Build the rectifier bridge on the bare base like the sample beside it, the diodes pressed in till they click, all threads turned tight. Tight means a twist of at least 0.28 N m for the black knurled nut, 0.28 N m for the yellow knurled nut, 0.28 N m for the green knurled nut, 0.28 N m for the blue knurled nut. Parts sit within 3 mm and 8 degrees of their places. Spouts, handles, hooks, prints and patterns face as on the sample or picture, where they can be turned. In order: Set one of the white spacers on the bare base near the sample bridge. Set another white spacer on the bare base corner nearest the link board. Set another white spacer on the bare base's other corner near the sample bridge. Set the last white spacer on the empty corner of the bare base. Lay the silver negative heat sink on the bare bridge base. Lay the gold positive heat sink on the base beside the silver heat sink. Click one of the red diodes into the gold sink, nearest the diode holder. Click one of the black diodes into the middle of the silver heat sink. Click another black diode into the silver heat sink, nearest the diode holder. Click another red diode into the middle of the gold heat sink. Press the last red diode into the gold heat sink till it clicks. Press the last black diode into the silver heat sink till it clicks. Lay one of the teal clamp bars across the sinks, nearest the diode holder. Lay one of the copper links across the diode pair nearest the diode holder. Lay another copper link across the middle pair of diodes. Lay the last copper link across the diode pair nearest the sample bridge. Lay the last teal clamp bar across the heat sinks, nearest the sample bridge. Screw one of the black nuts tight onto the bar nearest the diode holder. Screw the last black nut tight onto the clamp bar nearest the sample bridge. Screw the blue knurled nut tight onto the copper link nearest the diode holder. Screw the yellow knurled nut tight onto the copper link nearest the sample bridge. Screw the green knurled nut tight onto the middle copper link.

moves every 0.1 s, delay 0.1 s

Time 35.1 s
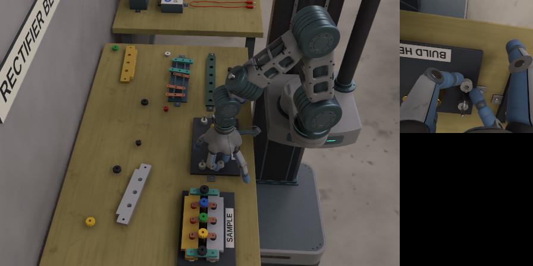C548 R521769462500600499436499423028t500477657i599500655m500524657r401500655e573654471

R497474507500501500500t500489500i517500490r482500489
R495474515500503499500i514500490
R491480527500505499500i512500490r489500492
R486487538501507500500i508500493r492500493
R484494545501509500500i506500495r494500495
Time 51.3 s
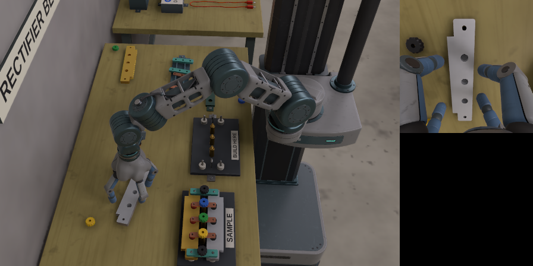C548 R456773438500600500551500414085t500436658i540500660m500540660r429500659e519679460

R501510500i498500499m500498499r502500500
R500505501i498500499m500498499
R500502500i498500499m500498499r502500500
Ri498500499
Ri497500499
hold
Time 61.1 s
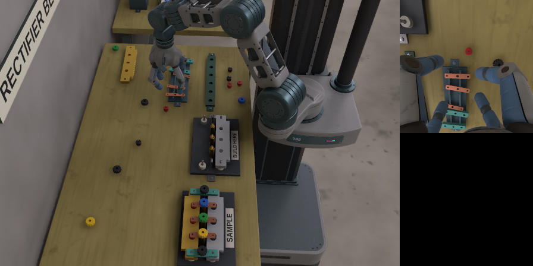C548 R472755543501600500430501571081t500436657i535500658m500535657r436500657e526667507

R470500537
R470500536
R470501536500499501500
R470504536
R470508536
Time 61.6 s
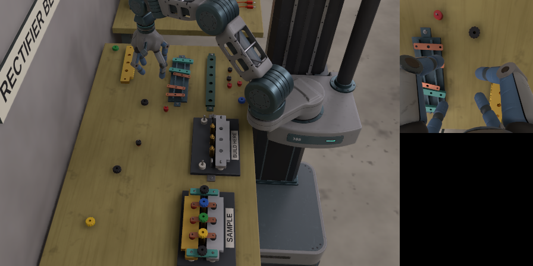C548 R456756563501600500429501571081t500436657i535500658m500535657r436500657e511677524

R470513536
R470520536
R470526536
R471525534
R474521531
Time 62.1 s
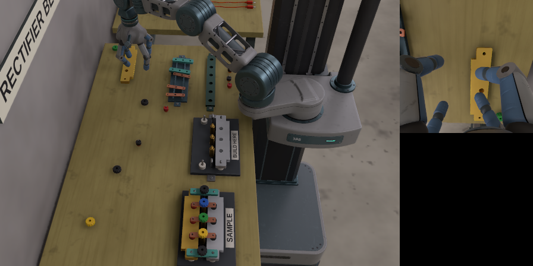C548 R439765583501600500429501571081t500436657i535500658m500535657r436500657e496694544

R481515523
R488510515
R493504506
hold
hold
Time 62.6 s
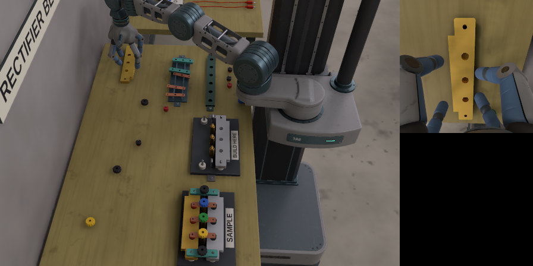C548 R432771592501600500429501571081t500436657i535500658m500535657r436500657e493704553

hold
R500508500
R500514499
R499513499
R499507499
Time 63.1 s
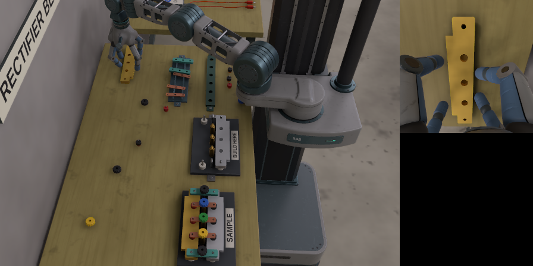C548 R432775591500600500429500571081t500436657i535500658m500535657r436500657e492705553

R501503500
hold
R500500500
hold
Rt500505500i495500500m500495500r505500500
hold
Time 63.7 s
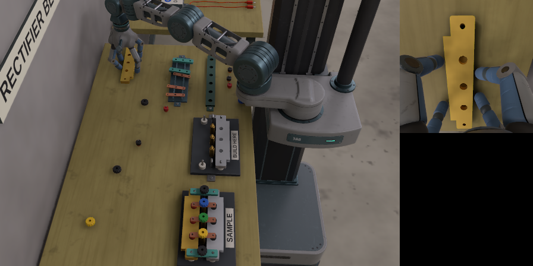C548 R431776591500600500429500571079t500437657i534500658m500534657r436500657e492705553

R500501500501499500500t500505500i495500500r505500500
Rt500505500i495500500m500495500r505500500
R500501499500500500500t500501500i495500500r501500500
R501501500i499500500m500495500
Rt500506500i492500497m500493498r508500500
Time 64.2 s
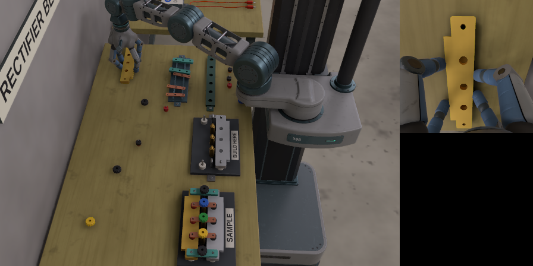C548 R431776591500600500429499570069t500441657i529500658m500529658r440500657e492705552

Rt500517498i478500490m500480491r525500497
Rt500526495i466500481m500468482r539500491
Rt500527494i464500479m500465479r541500489
Ri465500479m500466479
hold
Rm500467480
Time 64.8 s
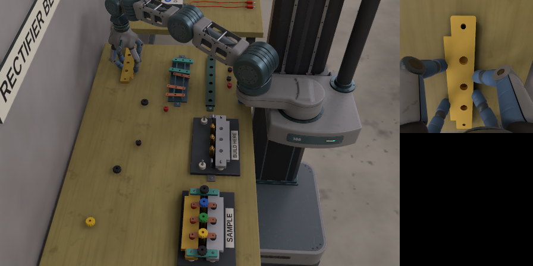C548 R432776591500600500429500570062t500445657i526500657m500526657r444500658e492705552

R500499500
R500498500
R500494500
R501489499500499500500
R504482495500495500500
R509475488500488500500
R517471476500478500500e513468471
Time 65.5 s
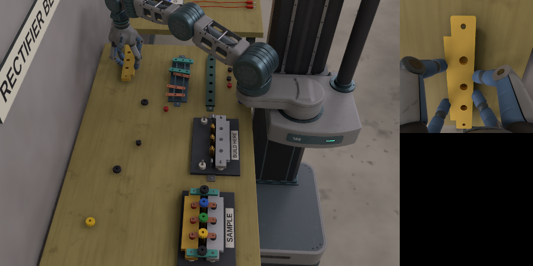C548 R433770589500600500423500564062t500445657i526500657m500526657r444500658e494699549

R524470466500470500500
R529475460500466500500
R531482458500465499500
R532489457500465499500
R532494457500465499500
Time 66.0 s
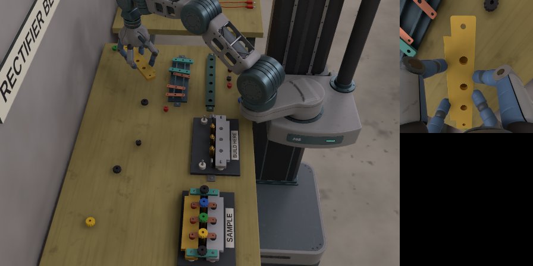C548 R448759568499600500400499508062t500445657i526500657m500526657r444500658e507680528

R532497457500465499500
R531498457500465499500
R531499457500465499500
R532499457501465499500
R532499457501465499500
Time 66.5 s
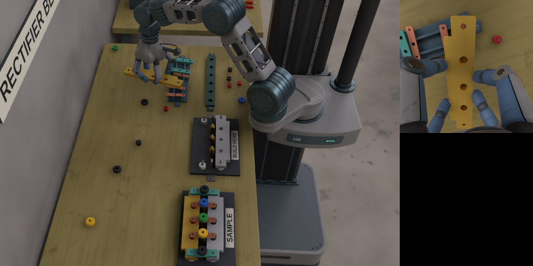C548 R465759545499600500417499445062t500445657i526500657m500526657r444500658e523667509

R531498457500464499500i466500480r539500488
R531498458500464499500
R531499458500465499500
R531499457500465499500
R531498457500465499500
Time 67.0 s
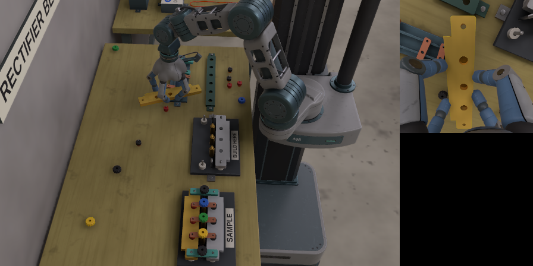C548 R482759522499600500470499405062t500445657i526500657m500526657r444500657e539659493

R531498458500465499500
R531499458500465499500
R531499458500465499500
R531499458500465500500
R529499460500466500500
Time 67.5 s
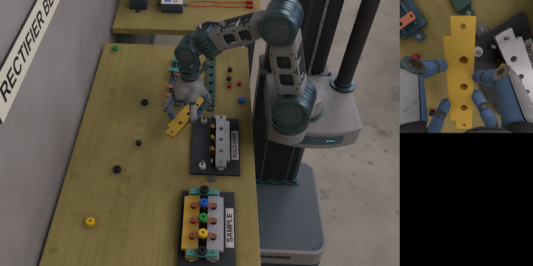C548 R499759499500600500535500406062t500445657i526500657m500526657r444500657e557655481

R526500464500468499500
R519503474500475499500
R512505484500484500500
R506506492499492500500
R502506497
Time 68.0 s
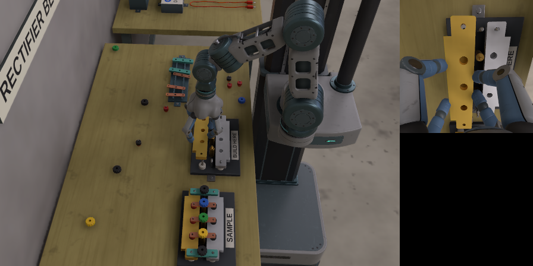C548 R508761487500600500569500428062t500445657i526500657m500526657r444500657e566654476

hold
R500500501500501500500
hold
hold
R499502500
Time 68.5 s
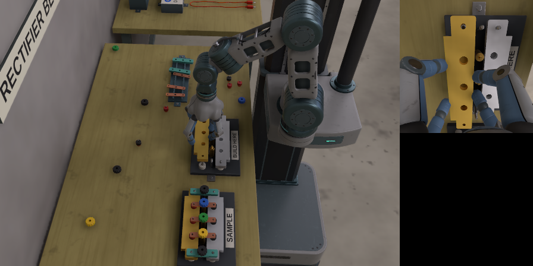C548 R508762487500600499569499427062t500445657i526500657m500526657r444500657e565654477

R500505501
R500505501
R500503500i467499481m501468481r539499488
R501503500
R500504500
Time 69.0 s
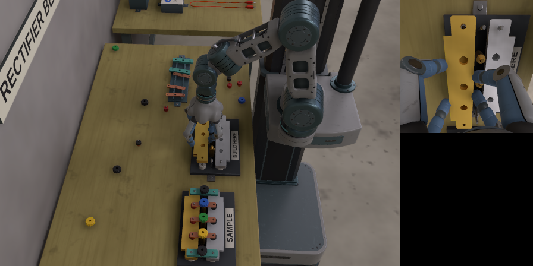C548 R508765487500600499569499427062t500445657i526500657m500526657r444500657e563654477

R500508500
R500510500
R500509500
R500505500
R500502500
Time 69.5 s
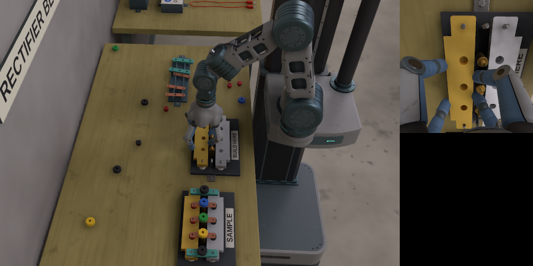C548 R508770487500600499569499427062t500445657i526500657m500526657r444500657e560655478

hold
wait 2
Rt500486499i507500499m500507499r486500499
Rt500478499i506500499m500506499r485500500
Rt500474498r485500500
Rt500490499i507500499m500507499r490500499
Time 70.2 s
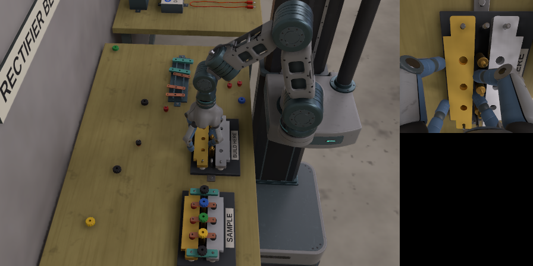C548 R508770487500600499569499427082t500429656i530500656m500530656r434500657e560655478

R500501500t500507501i504500501m500503501r501500500
Rt500513501i501500501m500501501r505500500
Rt500511502i498500502m500499502r506500501
Rr504500500
Rm500499501
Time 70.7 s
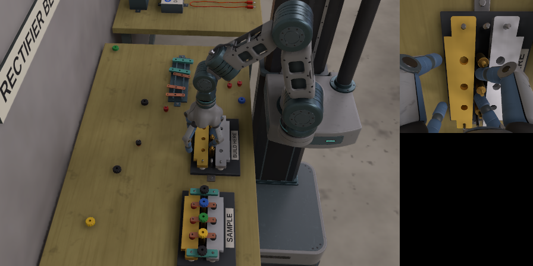C548 R508770487500600499569499427080t500434657i534500657m500534657r434500657e560655478

Rt500501500
Rr501500500
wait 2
R500496500
R500491500
R500483500
R500477500
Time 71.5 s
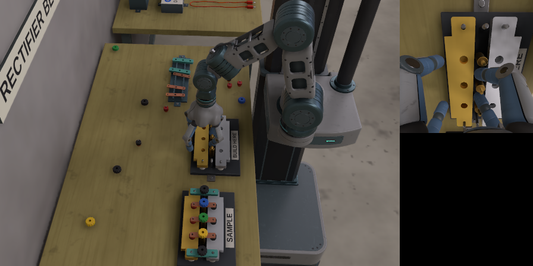C548 R508767487500600499569499427078t500436658i533500658m500533658r436500657e563654477

R501475500501500500500
R501476500
R500481500
R499488500
R499494500
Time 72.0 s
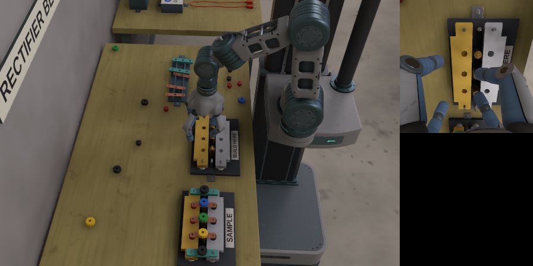C548 R508755487500600500569500427078t500436658i533500658m500533658r436500657e570653476

hold
hold
hold
B503500501
B511500502
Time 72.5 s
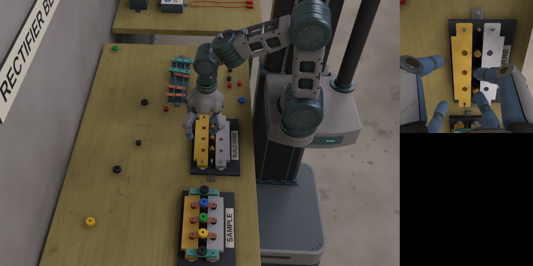C548 R508754487500600500569500427078t500436658i533500658m500533658r436500657e570653475

B523500504
B534500507
B544500509
B552501511
B558501512
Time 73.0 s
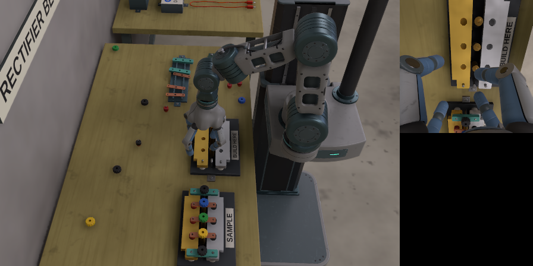C548 R509754464500600500571500429078t500436658i533500658m500533658r436500657e571653454

B562501511
B563501509
B562501510
B559500510
B553500509
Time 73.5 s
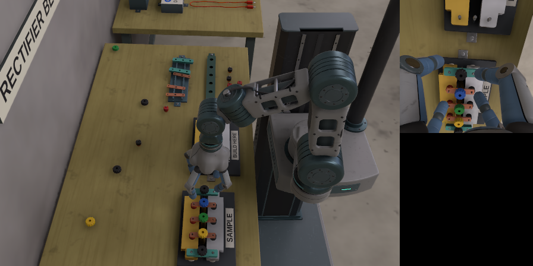C548 R511755426500600500573500432078t500436658i533500658m500533658r436500657e573653419

B546500509
B537500508
B526500505
B514500503
B503500498
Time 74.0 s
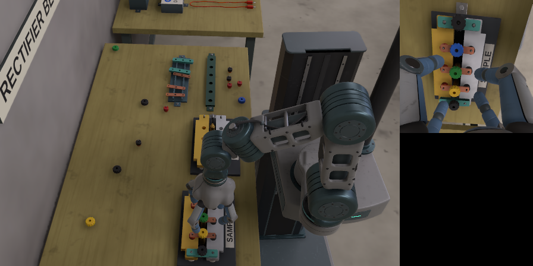C548 R513755406500600501575500434078t500436658i533500658m500533658r436500657e575653401

B494500485
B487501467
B483501451
R499500502 B479501442
B477502437
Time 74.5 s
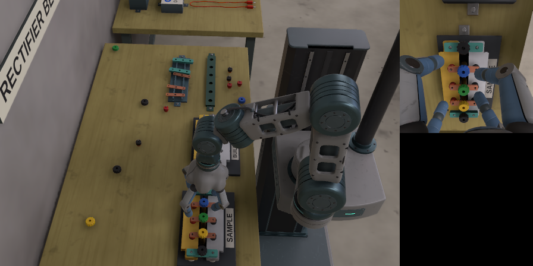C548 R507755424500600500566500424078t500436658i533500658m500533658r436500657e568653410

B476502436
B478501443
B482501454
B488501466
B494500482
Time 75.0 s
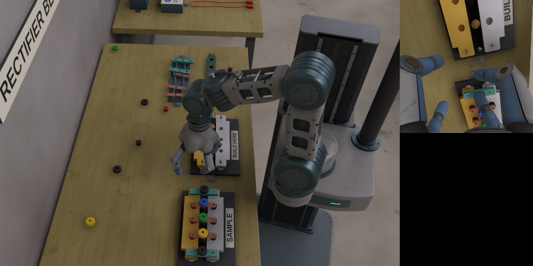C548 R503754453500600500549500413078t500436658i533500658m500533658r436500657e560653427

R500500498
hold
hold
hold
R500500501t500501500i503500500m500502500r501500500
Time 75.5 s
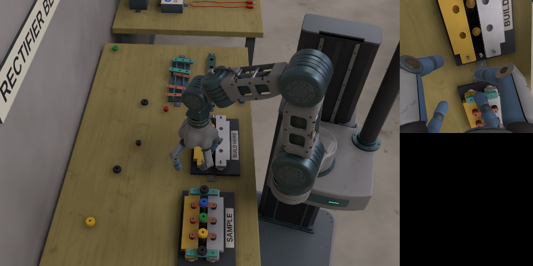C548 R503755454500600500548500412078t500436658i533500658m500533658r436500657e560653427

R498501506500503500500t500512500r512500500
R495502514500508500500m500502500
R490503526500514500500t500512500r512500500
R486504535500519500500t500512500r512500500
R483506542500522500500t500512500r512500500
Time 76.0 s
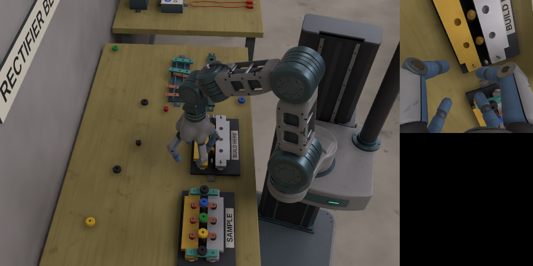C548 R499756464500600500530500405065t500451658i535500658m500535658r450500658e552654432

R482506546500523500500t500513500r512500500
R482506547500523500500t500506500r511500500
R482506547500523501500t500505500r505500500
R482506546501523501500t500502500i499500500m500499500r501500500
R483506546501523500500i500500499m500501500r502500500
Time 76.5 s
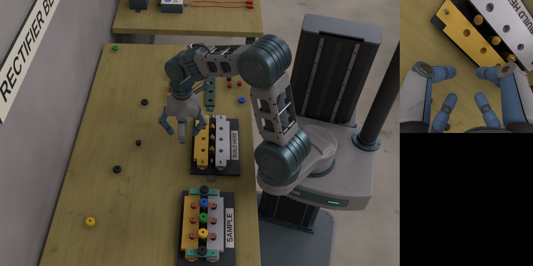C548 R489759489500600500487500401052t500464658i535500658m500535658r462500658e537658449

R482506547500523500500i500500499
R482506547500522501500i501500500
R482507547501522501500i500500501
R483508545501523501500
R484510543500523501500m500499500
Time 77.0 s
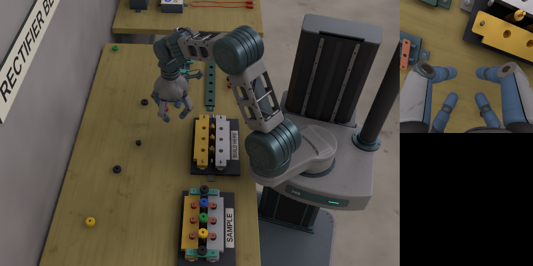C548 R479763514500600500447500415053t500464658i535500658m500536658r464500657e524665468

R485511539500521501500
R489511529501516500500
R493509518501510500500
R496504508
R499501503500501501500
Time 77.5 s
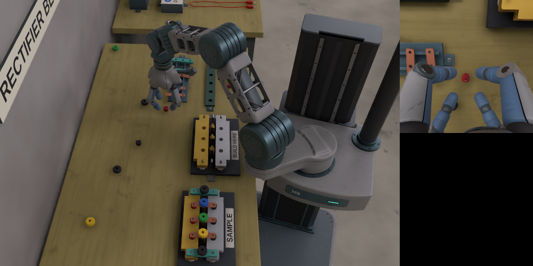C548 R474768528501600500427500432052t500464658i535500658m500535658r464500657e517672479

hold
hold
R501506498501500500500t500506500i494500500m500494500r505500500
R501513498
R501515498t500506500i494500500m500494500r505500500
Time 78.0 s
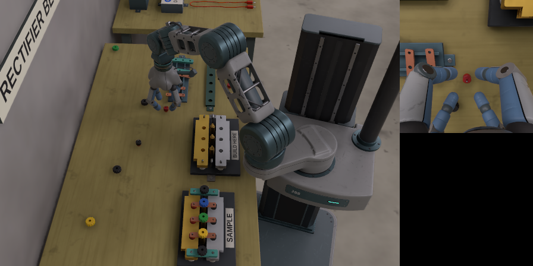C548 R474771527500600500427500432044t500469658i531500658m500531658r468500658e517673479

R501512500t500506500i494500500m500494500r505500500
R501508500t500506500i494500500m500494500r505500500
R500505500t500506500i494500500m500494500r505500500
Rt500506500i494500500m500494500r505500500
Rt500506500i494500500m500494500r505500500
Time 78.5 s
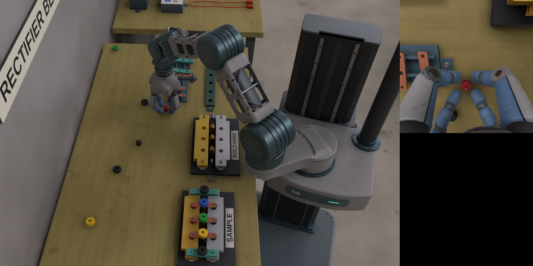C548 R474775527500600500427500432026t500478658i523500658m500523658r474500658e516674480

R500500500t500506500i494500500m500494500r505500500
Rt500506500i494500500m500494500r505500500
Rt500506500i494500500m500494500r505500500
Rt500501500i494500500m500499500r505500500
Rt500500499i499500499r505500500
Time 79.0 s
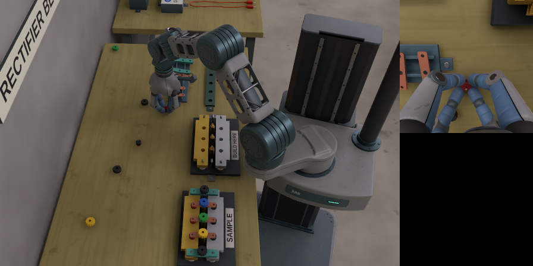C548 R474775527500600500427500432015t500484659i516500659m500517659r481500658e516674480

Rt500503498i497500498m500496498r501500499
Rt500507497i491500496m500491496r505500497
R500499500t500510496i486500494m500486494r510500495
R500495500i487500494m500487494
R501491499
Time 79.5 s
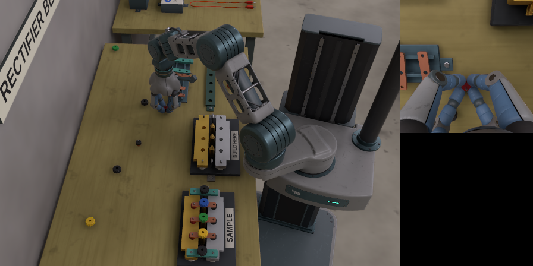C548 R474774527500600500427500432013t500485658i515500658m500517658r483500657e516674480

R505484496
R511478491
R519474483
R527474476
R532481472
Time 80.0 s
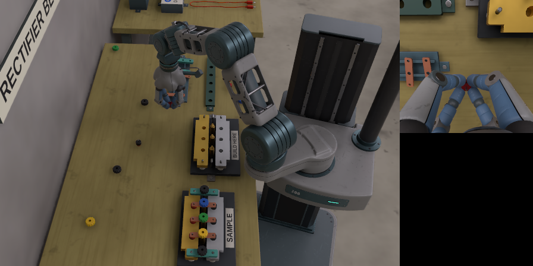C548 R482763521500600501427500432013t500485658i515500658m500517658r483500657e525665471

R535490471t500509496i486500493m500485493r511500495
R536497470t500510495i485500492m500484492r512500494
R535500470t500511495i484500491r513500493
R533503471
R530506474m500484492
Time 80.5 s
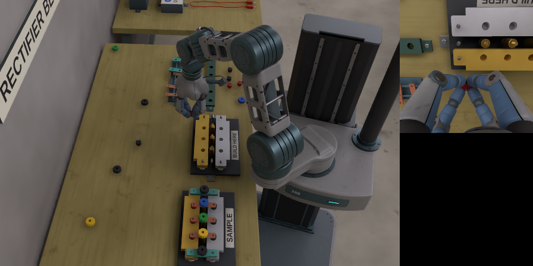C548 R501761505499600501427500432012t500485658i515500658m500516658r483500657e539658455

R522507481t500508497i488500494m500488494r509500496
R514507488
R507505495t500508496
hold
R500500500
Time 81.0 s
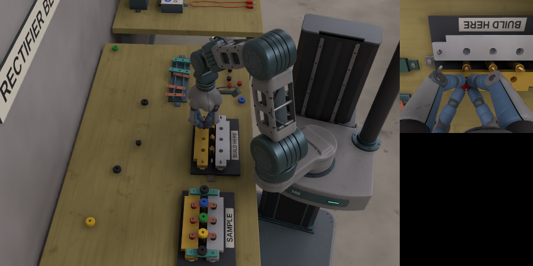C548 R508763499500600501427500432013t500485658i515500658m500517658r483500657e543656451

hold
Rt500509496i486500493m500486493r511500494
R500502499t500512494i483500490m500482490r515500492
R500503499i482500490m500481490
R500504499
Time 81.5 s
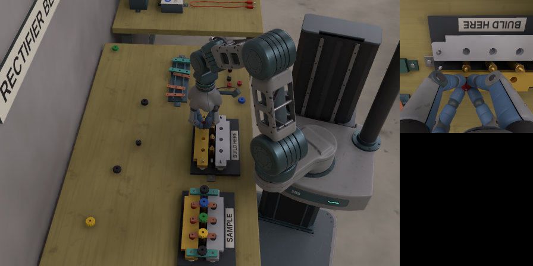C548 R508764499500600500427500432012t500485658i515500658m500516658r483500657e542656451

R500504500r515500492
R500504500
R500504500
R500505500
R500506500t500513493i480500489m500479489r517500491
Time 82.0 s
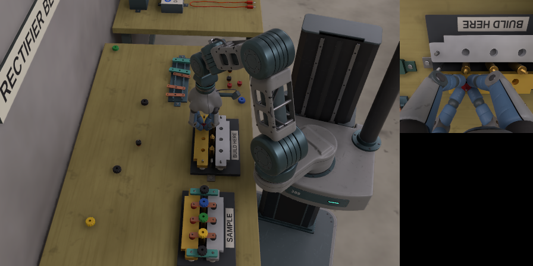C548 R508766499500600501427500432012t500485658i514500658m500516658r483500657e542657452

R500504500t500515492i478500487m500477487r519500489
R500502500t500516492i476500486m501475486r521500488
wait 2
Rt500508496i487500494m500487494r511500495
R500501500t500500499i501500500m500501500r499500500
R500499500t500498500i502500500m500502500r498500500
R499498500t500496500i504500500m500504500r496500500
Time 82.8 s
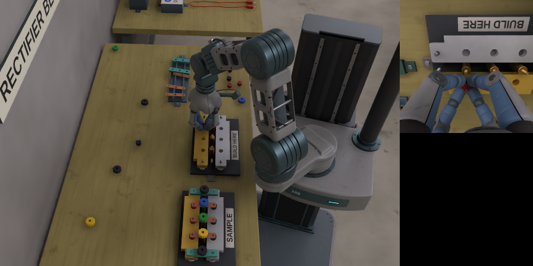C548 R508766499500600500427500432014t500484658i516500659m500518659r482500657e542657452

R499495500t500493500i507500499m500506499r493500500
R500492500m500505499r493500500
R500491500i504500499m500502499r498500500
R500493500499500500500t500499500i501500500r501500501
Rt500501500r502500500
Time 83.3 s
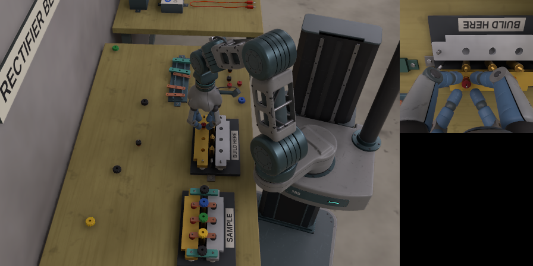C548 R508762499500600500427500432027t500477658i523500657m500523657r476500657e543656451

R500499500
Rr501500500
hold
Rt500506500i494500500m500495500r505500500
hold
Rt500506500i494500500m500495500r505500500
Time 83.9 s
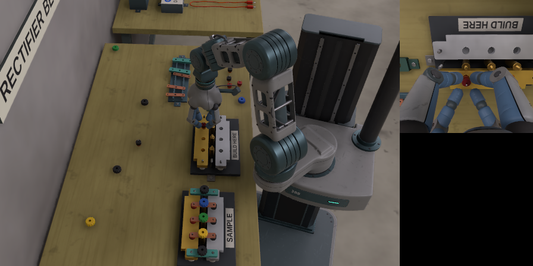C548 R508762499500600500427500432020t500481658i520500658m500521657r480500657e543656451

Rt500506500i494500500m500495500r505500500
Rt500506500i494500500m500495500r505500500
Rt500506500i494500500m500495500r505500500
Rt500506499i494500499m500495500r505500500
Rt500506499i493500499m500495500r505500500
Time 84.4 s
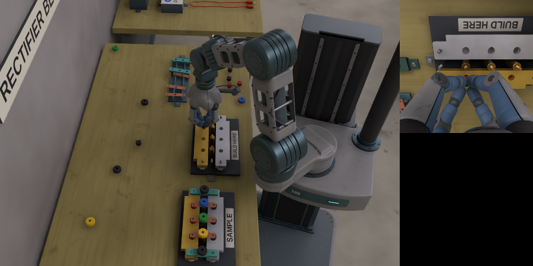C548 R508762499500600500427500432005t500489659i512500658m500513657r486500658e543656451

Rt500505499m500495500r506500500
R500501500m500494499r507500499
R500502500t500506497i493500496m500495497r506500497
R501503500t500508496i490500495m500492496r508500495
R501504501t500514492i480500489m500483490r518500489
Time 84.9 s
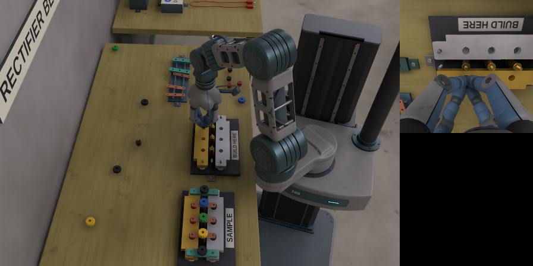C548 R508762499500600500427500432002t500490659i511500659m500511659r488500659e543656451

R500505500t500522487i470500480m500473482r529500481
R500507500t500523485i470500478m500469478r530500479
R500510500t500522486i470500479
R499513499i469500478m500470479
R499514499
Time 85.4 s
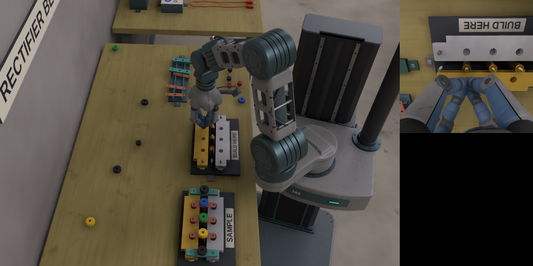C548 R508764499500600500427500432000t500493658i508500658m500510658r491500658e542656452

R499516499
R499514499
hold
hold
R499509499t500517490i476500485m500476485r523500485
R499504499t500513493i482500489m500482490r518500490
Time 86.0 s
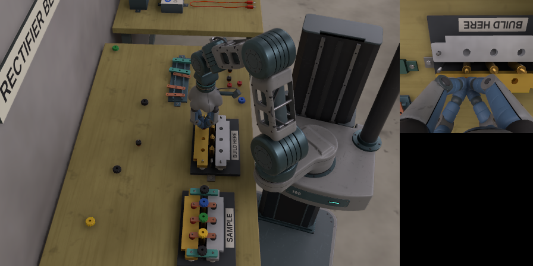C548 R508765499500600500427500432000t500493658i508500658m500510658r491500658e542657452

R499499499500500500500t500511494i486500492m500486492r514500492
R499495499t500509496i489500494m500489494r511500494
R499490500t500507497i491500496m500491496r509500496
R500487500t500506497i492500496m500493496r507500496
R500484500t500505497i494500497m500495497r504500498
